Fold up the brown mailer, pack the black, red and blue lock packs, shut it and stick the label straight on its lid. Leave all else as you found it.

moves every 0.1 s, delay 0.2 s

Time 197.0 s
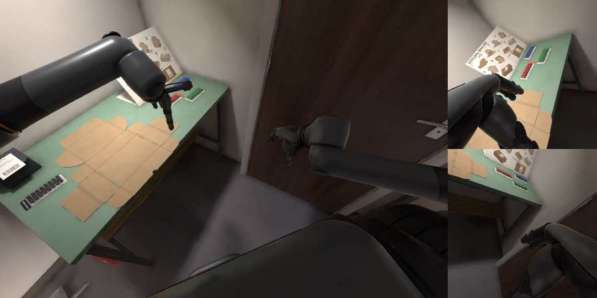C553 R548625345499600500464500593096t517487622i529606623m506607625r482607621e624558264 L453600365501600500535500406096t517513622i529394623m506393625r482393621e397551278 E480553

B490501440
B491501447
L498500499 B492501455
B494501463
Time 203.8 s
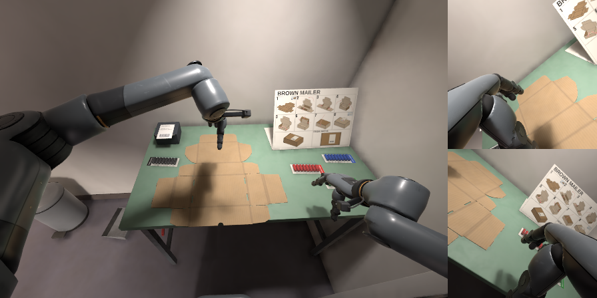C545 R581627323499600500496500600096t517487622i529606623m506607625r482607621e627561221 L497602372501600500502500400096t517513622i529394623m506393625r482393621e416553308 E499545

hold
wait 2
L502501498499500498500
L507503495498500494500
L514505490496499489500
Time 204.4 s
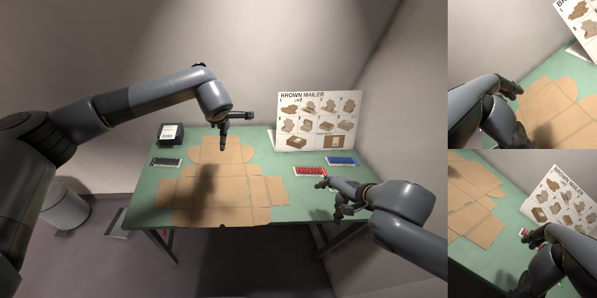C545 R582628322499600500497500600096t517487622i529606623m506607625r482607621e627561219 L499602372501600500501500400096t517513622i529394623m506393625r482393621e417553308 E499545

L522506485493498483500e497511498
L529506479489497477500e496514497
L534503475486495472500e493518495
L538497472483493466500e491521493
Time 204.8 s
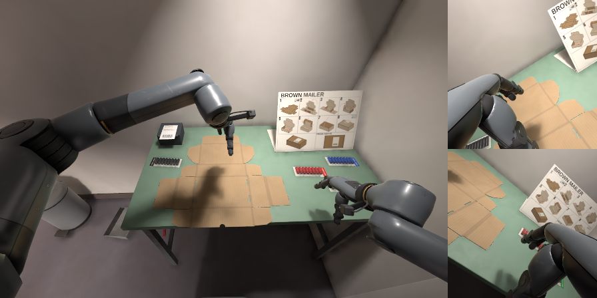C545 R582628322499600500497500600096t517487622i529606623m506607625r482607621e627561219 L507605366522597492503491400096t517513622i529394623m506393625r482393621e416557308 E499545

L539487471478490461500e490524491
L537476473474486456500e489528488
L531465479469482453500e488532485
L520455489464479450500e487533482
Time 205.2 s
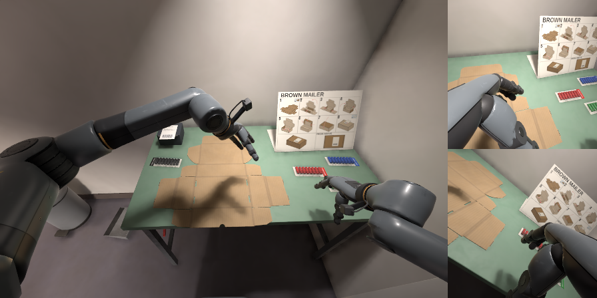C545 R582628322499600500497500600096t517487622i529606623m506607625r482607621e626561219 L525600353569567474502461408096t517513622i529394623m506393625r482393621e413566305 E499545

L506447502459477448500e487534479
L489444515455475446500e488535476
L471446526452474445500e488534473
L454452534450474444500e488532471
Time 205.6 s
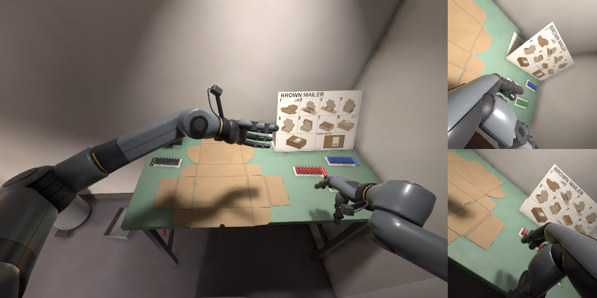C545 R582628322499600500497500600096t517487622i529606623m506607625r482607621e626561219 L533576351598486487481422441096t517513622i529394623m506393625r482393621e408579298 E499545

L440463537450476445500e490530470
L430479537450477445500
L424497535449478446500
L422517530449479447500e493524467
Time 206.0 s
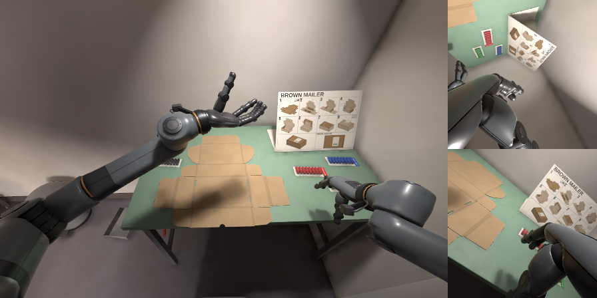C545 R582628322499600500497500600096t517487622i529606623m506607625r482607621e627561219 L509556368553433553429431484096t517513622i529394623m506393625r482393621e402591286 E499545

L425536521450479450500e495523466
L432552509450479452500
L442562497452480455500
L452568485454480459500
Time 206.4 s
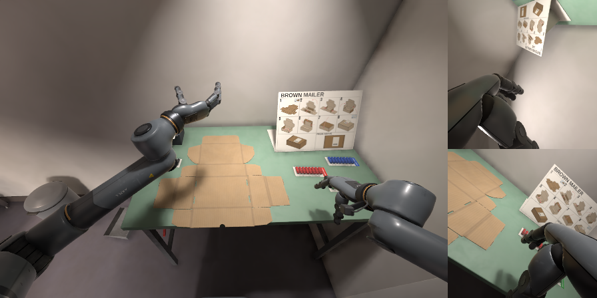C545 R582628322499600500497500600096t517487622i529606623m506607625r482607621e627561219 L474568381489480597401493487096t517513622i529394623m506393625r482393621e399600273 E499545

L463568474455481464500
L474564464457482468500
L482558458460483472500
L489550454463484477500
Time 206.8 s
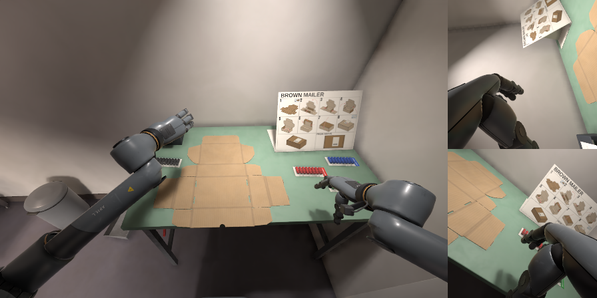C545 R582628322499600500497500600096t517487622i529606623m506607625r482607621e627561219 L455600372474557578418529451096t517513622i529394623m506393625r482393621e396606258 E499545

L494542453466486481500
L497533455470489484500e496500481
L499525459475491488500e495498484
L500519465479492491500
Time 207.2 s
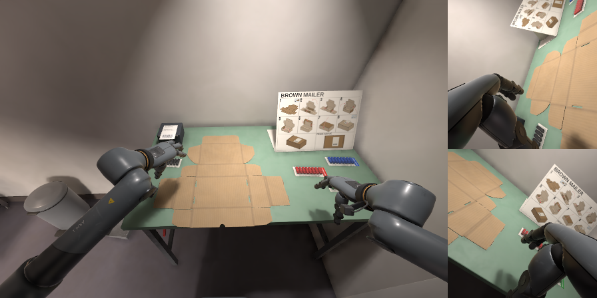C545 R582628322499600500497500600096t517487622i529606623m506607625r482607621e627561220 L451622351488594533441520422096t517513622i529394623m506393625r482393621e396609247 E499545

L501514472483494494500
L501509480488496496500
L500505488493498498500
L500501495497499499500
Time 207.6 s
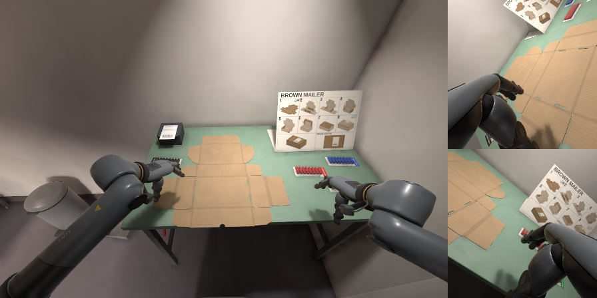C545 R582628322499600500497500600096t517487622i529606623m506607625r482607621e627561220 L452630336498600504451503413096t517513622i529394623m506393625r482393621e395609241 E499545

hold
hold
R482501507500493500500e506479524
R465502513500486500500e508468545
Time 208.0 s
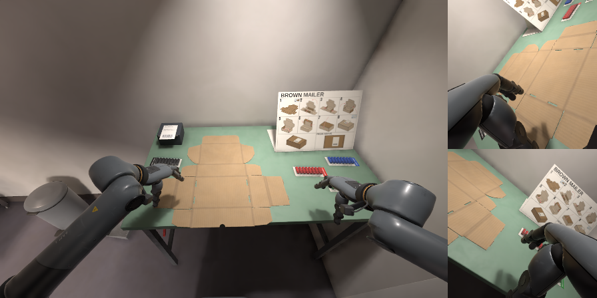C545 R582628322499600500497500600096t517487622i529606623m506607625r482607621e627561220 L452630333500600500452500412096t517513622i529394623m506393625r482393621e395609239 E499545

R465503514500487500500e504471546
R473502512500490500500e500473539
R478501508500491500500e499485529
R479501507500491501500e501512517
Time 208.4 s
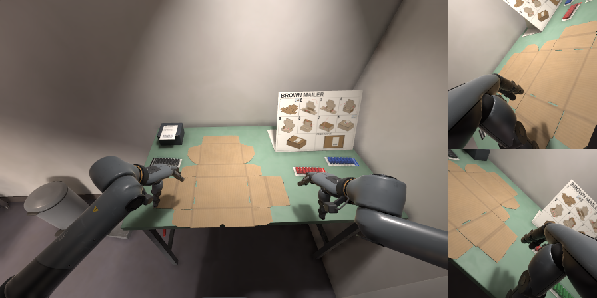C545 R570629326500600500481500598096t517487622i529606623m506607625r482607621e629551234 L452630333500600500452500412096t517513622i529394623m506393625r482393621e395609239 E499545

R471502511500488501500e502543514 Le499499500
R461503515500485501500
R456503517500483500500
R459503516500484500500
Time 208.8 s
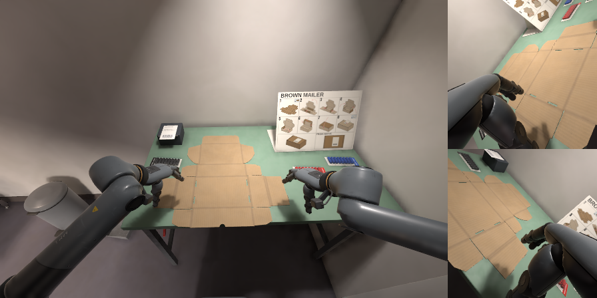C545 R558630331500600500465500594096t517487622i529606623m506607625r482607621e629556244 L452630333500600500452500412096t517513622i529394623m506393625r482393621e395609240 E499545

R473501509500490500500
hold
hold
hold
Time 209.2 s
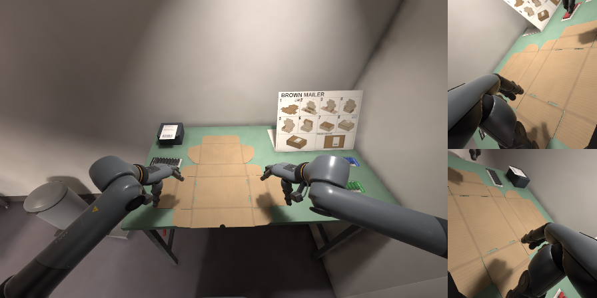C545 R544630335501600499448501585096t517487622i529606623m506607625r482607621e626572255 L452630333500600500452500412096t517513622i529394623m506393625r482393621e395608239 E499545

hold
hold
R500500501
L500500500
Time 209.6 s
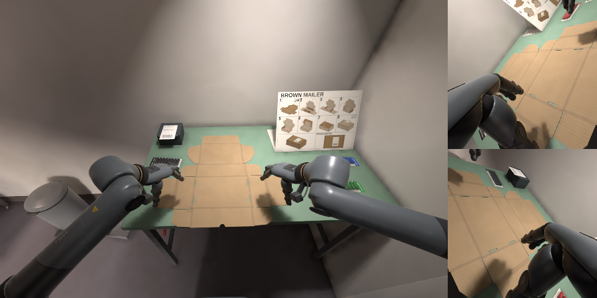C545 R544630335500600500448500585096t517487622i529606623m506607625r482607621e625573256 L452630333500600500452500412096t517513622i529394623m506393625r482393621e395609240 E499545

R500500500
hold
hold
hold
